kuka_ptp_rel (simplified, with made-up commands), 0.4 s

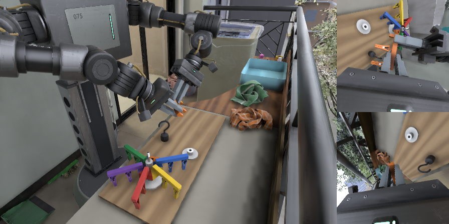R joints 96 34 -109 110 -26 -10 23, 569 -46 187, 34 66 -67, -53 -45 -72, 12. L joints 79 26 -75 98 -58 8 -39, 536 -4 203, 0 -71 -70, -34 -66 67, 13. Torso joints 718. Camera 899 -481 525, -54 65 -53, 78 63 -3

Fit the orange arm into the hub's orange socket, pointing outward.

R: GRIP(0.3)
L: PTP_REL {A1 0.16, A2 0.26, A3 0.11, A4 0.15, A5 -0.14, A6 0.22, A7 0.07}
L: GRIP(38.1)
